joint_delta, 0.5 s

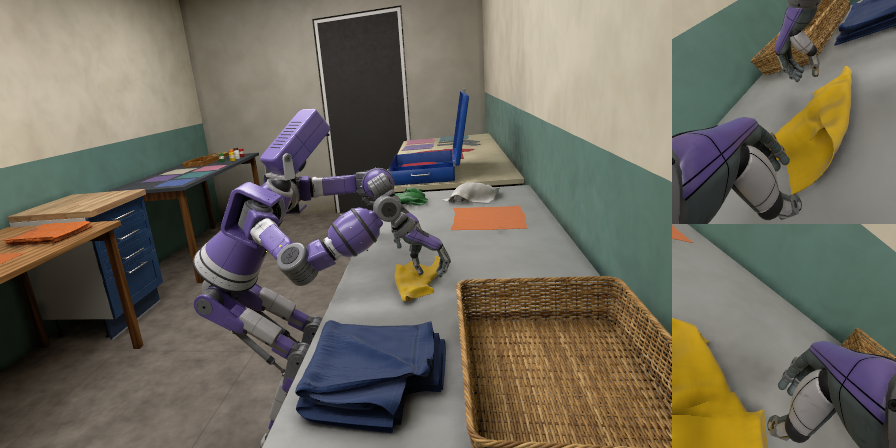R joints 99 50 -37 86 -123 83 -164, 650 -325 70, 0 1 -100, 100 7 0, 36, tips 15 23 124, 21 73 125, 4 74 125, -13 74 121. L joints 125 15 -81 94 63 -72 45, 567 -99 64, 0 0 -100, -81 58 0, 41, tips 15 -19 124, 21 -75 125, 4 -75 125, -12 -76 122. Torso joints 251. Base. Camera 711 -1601 608, -23 93 -28, 97 21 -12

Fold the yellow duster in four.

R464503495499494455492499t500499501i500499500m500498500r500500500 L473500476491481547481501t500500500i500500500m500500500r500501500 T501 B500500500
